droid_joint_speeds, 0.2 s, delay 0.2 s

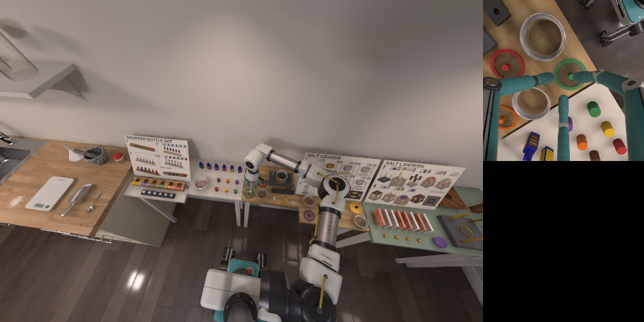R joints 97 21 -100 86 -84 85 127, 518 12 947, -3 -3 -100, -46 89 -2, 31, tips 0 -21 200, 19 11 199, -19 11 199. Torso joints 363. Base. Camera 76 6 1877, 56 9 -82, 16 -99 0

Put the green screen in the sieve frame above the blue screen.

[-0.09, -0.02, -0.04, 0.04, -0.12, -0.12, -0.12, 0.90, 0.000, 0.025, -0.004, -0.020, -0.013, -0.006, 0.022, -0.014, -0.006, 0.000, 0.000, 0.000, 0.00]
